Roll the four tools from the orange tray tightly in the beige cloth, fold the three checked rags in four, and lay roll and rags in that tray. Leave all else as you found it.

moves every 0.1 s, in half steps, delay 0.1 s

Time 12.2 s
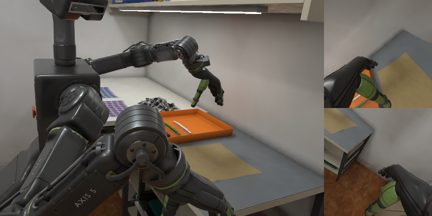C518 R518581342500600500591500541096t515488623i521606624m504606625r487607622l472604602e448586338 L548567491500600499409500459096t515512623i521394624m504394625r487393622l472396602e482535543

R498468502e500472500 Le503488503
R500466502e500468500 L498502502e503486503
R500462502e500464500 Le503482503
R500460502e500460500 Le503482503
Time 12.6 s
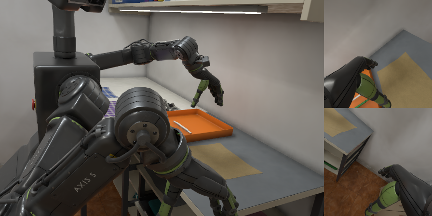C518 R518575342500600500591500541096t515488623i521606624m504606625r487607622l472604602e448580338 L548567491500600499409500459096t515512623i521394624m504394625r487393622l472396602e482533544

R500456502e500460500 Le503482503
R500456502e500458500 Le503482503
R498454502e500458500 Le504480501
R498454502e500458500 L498498502e502480500
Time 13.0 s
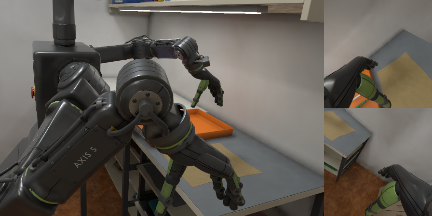C518 R518564342500600500591501541096t515488623i521606624m504606625r487607622l472604602e448569338 L548567491500600499409500458096t515512623i521394624m504394625r487393622l472396602e482527545

R498454502e500458500 Le502480500
R498456502e500458500 Le502480500
R498458502e500460500 Le502480500
R498460502e498462502 Le502480498
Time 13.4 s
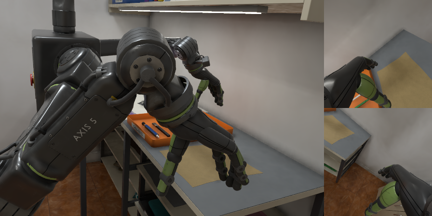C518 R518555342500600500591501541096t515488623i521606624m504606625r487607622l472604602e448560338 L548567491500600499409500458096t515512623i521394624m504394625r487393622l472396602e483523546

R500464502e498464502 Le502482498
R499470504e498468502 Le502484498
R498474502e500474500 L498498502e500488498
R496476501e500480500 Le500490498
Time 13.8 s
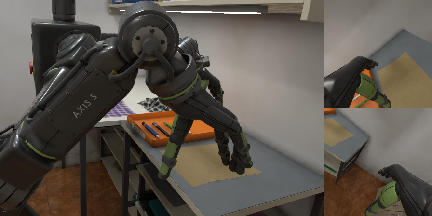C518 R518549343500600500591501541096t515488623i521606624m504606625r487607622l472604602e447554338 L548567491500600499409500458096t515512623i521394624m504394625r487393622l472396602e483520546

R496480501e500486500
R498486502e502490500
hold
hold
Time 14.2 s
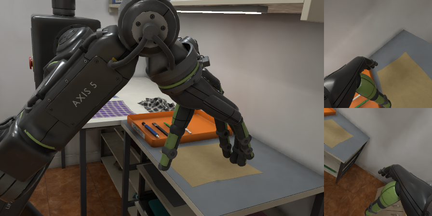C518 R518546343500600500591501541096t515488623i521606624m504606625r487607622l472604602e448551339 L549567491500600499409500458096t515512623i521394624m504394625r487393622l472396602e483519546

hold
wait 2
Lr500501500
Li501500500m501500500r500518501l500505503
Li502500500r501548490l503533506
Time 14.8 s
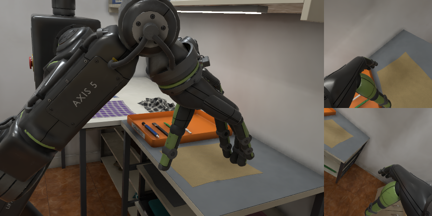C518 R518546342500600500591501541096t515488623i521606624m504606625r487607622l472604602e448551339 L548567491500600499409500458096t515512623i521394624m504394625r488397622l472396603e483519546

Lm502500500r502563461l507560489
Li502500500r502546449l507559460
Lr501520459l502532454
Ll501506468
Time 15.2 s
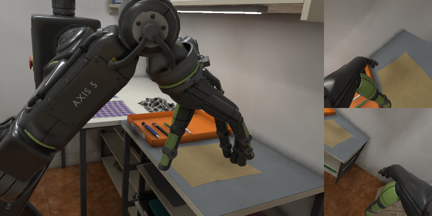C518 R518546342499600500591501541096t515488623i521606624m504606625r487607622l472604602e448551339 L549567491500600499409500458096t515512623i524395624m506394625r489460575l478463572e483519546

Lr501500496l501499491
Lt500496501i500506501m500505500r501499495l501499496
L492502510t500488501i500515501m500512500
L485510523t500489501i500514501m500512500
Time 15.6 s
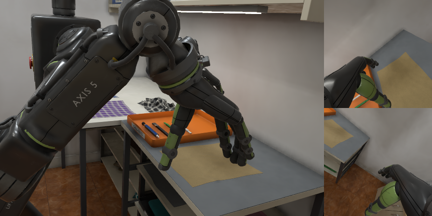C518 R518546342499600500591501541096t515488623i521606624m504606625r487607622l472604602e448551339 L548567491500600499409500458096t515510624i524398625m506396625r490460568l479461561e483519546

L473522541t500487500i500511500m500512500
L463530557t500488500i500511500m500512500
L459538569t500487500i500511500m500512500
L456540572t500487500i500511500m500512500e454518560
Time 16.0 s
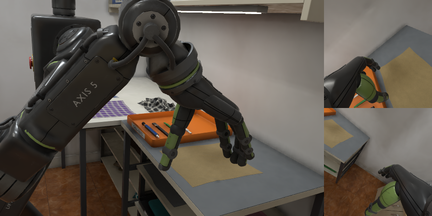C518 R518546343499600500591501541096t515488623i521606624m504606625r487607622l472604602e448551339 L542574503500600499409500458061t515492624i524417626m506415625r490459566l479461560e476523558

L455542574500498500500t500488500i500511500m500512500e448518560
L455542574t500490500i500505500m500511500e445518558
L455542576t500498500i500505500m500505500e441514555
L453542576t500498500m500503500
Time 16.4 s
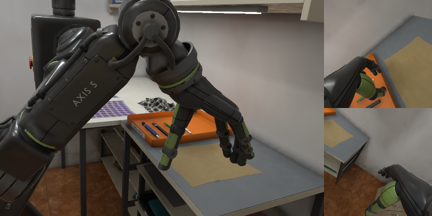C518 R518546342500600500591501541096t515488623i521606624m504606625r487607622l472604602e448551339 L534582517500600499409500458039t515480624i524426626m506427625r490459566l479461560e467526567

L455540574t500500499
L455542576t500492499i500504499m500505499r500500499l500500499
L455544576500498502500t500499500i500502500m500501500r499500500
L455542574t500494499i500504499m500503499r500500499l500500499e431508534
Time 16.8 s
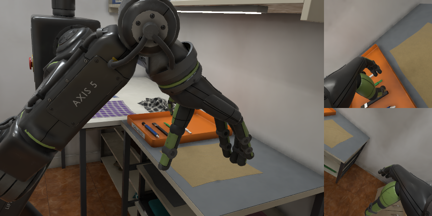C518 R518546343500600500591501541096t515488623i521606624m504606625r487607622l472604602e448551338 L523593535500600500410500457031t515476624i524430625m506431625r490460566l479461559e448530580

L455542574t500501500i500498500m500498500r500500501l500500501e430504530
L455542574i500498500e429508526
L458540571t500503501e432506522
L461538565500498500500e441504516
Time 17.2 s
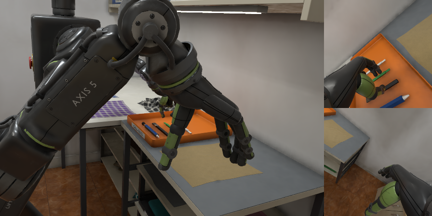C518 R518546342500600500591501541096t515488623i521606624m504606625r487607622l472604602e448551338 L515601549500600500410499457033t515476624i524429625m506429625r490460566l478461560e436531585

L471526551e459500510
L480518535
L490508516
hold
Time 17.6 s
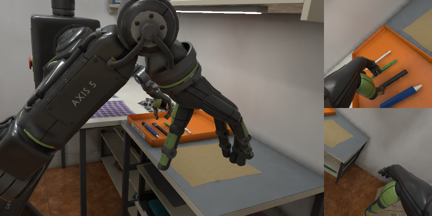C518 R518546343500600500591500541096t515488623i521606624m504606625r487607622l472604602e448551338 L509606559500600500410500456035t515478624i524429625m506429625r490460567l478461560e427532587

hold
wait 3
L499498504
hold
L498498502
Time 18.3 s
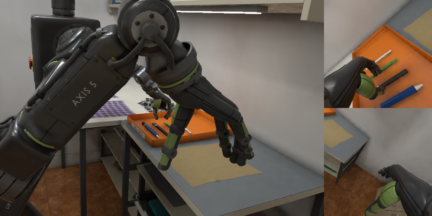C518 R518546342500600500591501541096t515488623i521606624m504606625r487607622l472604602e448551338 L509606559500600500410500456035t515478624i524429625m506429625r490460567l478461560e426532588

hold
hold
L499506504
L499514504
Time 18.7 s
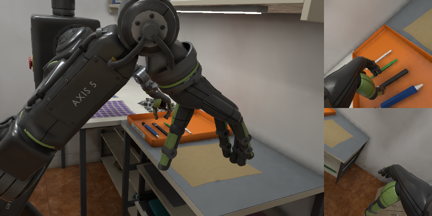C518 R518546342500600500591501541096t515488623i521606624m504606625r487607622l472604602e448551338 L509606559500600500410500456035t515478624i524429625m506429625r490460567l478461560e426532588

L501528506
L500536508
L500540508
L501536506
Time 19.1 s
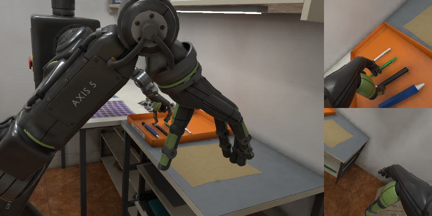C518 R518546342500600500591501541096t515488623i521606624m504606625r487607622l472604602e448551338 L509612560499600500410499456035t515478624i524429625m506429625r490460567l478461560e427534587

L499530504
L500522502
L500518502
L500514502
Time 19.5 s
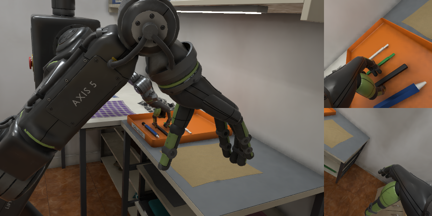C518 R518546342500600500591501541096t515488623i521606624m504606625r487607622l472604602e448551338 L510619561500600500410500456035t515478624i524429625m506429625r490460567l478461560e428538586

L498510502
L498506500
hold
hold
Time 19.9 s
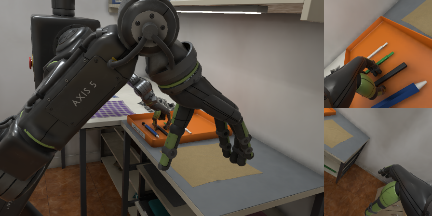C518 R518546342500600500591500541096t515488623i521606624m504606625r487607622l472604602e448551338 L510621561500600500410500456034t515478624i524429625m506429625r490460567l478461560e428539586

Lt500494500i500504500m500504500
hold
Li500505500m500504500
L500502502t500495500i500505500m500504500
Lt500495500i500504500m500504500
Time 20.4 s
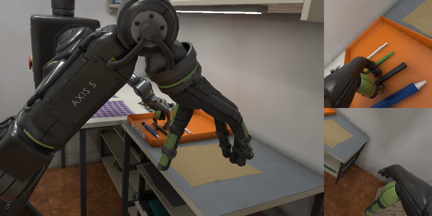C518 R518546342500600500591500541096t515488623i521606624m504606625r487607622l472604602e448551338 L509621561500600500410500456027t515474625i524433625m506433625r490460567l478461560e428539586

Lt500495500i500505500m500504500
Lt500494499i500505500m500504500
Lt500494499i500505500m500504500
Lt500494499i500505500m500504500
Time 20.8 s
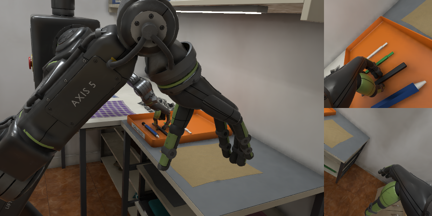C518 R518546342500600500591500541096t515488623i521606624m504606625r487607622l472604602e448551338 L510621561500600500410499456019t515471625i524438625m506437625r490460567l478461560e428539586

Lt500496500i500505500m500504500
Lt500501500i499500500m500504500
Lt501500500i500501500m501500500
Lt501495499i499503499m500501500r500500499l500500499
